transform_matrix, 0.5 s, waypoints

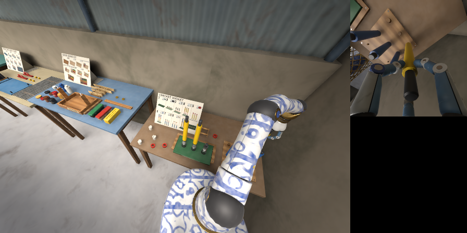R 457 -437 266, 1 0 -100, 1 -100 0, 25, tips 0 -17 145, 18 10 146, -20 12 146. Base. Camera 19 152 919, 66 2 -75, 2 -100 0
matrix: 1.000 0.006 0.007 0.457 0.006 -1.000 0.003 -0.437 0.007 -0.003 -1.000 0.266; gripper: 0.025; thumb: 0.000 -0.017 0.145; index: 0.018 0.010 0.146; middle: -0.020 0.012 0.146
base: 0.000 0.000 0.000

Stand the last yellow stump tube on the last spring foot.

matrix: 1.000 0.006 0.005 0.484 0.006 -1.000 0.005 -0.278 0.005 -0.005 -1.000 0.366; gripper: 0.011; thumb: 0.000 0.003 0.135; index: -0.008 -0.004 0.128; middle: 0.006 -0.004 0.129
